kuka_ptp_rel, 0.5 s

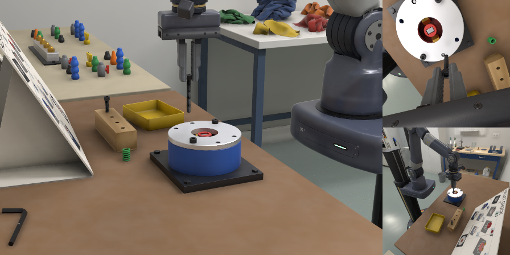R joints 8 22 95 0 62 -81, 451 -55 1035, 0 1 -100, 95 -30 0, 11. Torso joints 538. Base. Camera 1043 947 1329, -48 -81 -33, -86 51 0

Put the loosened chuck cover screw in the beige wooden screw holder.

PTP_REL {A1 12.70, A2 9.34, A3 -13.85, A4 -0.29, A5 4.59, A6 24.69}
GRIP(0.0)
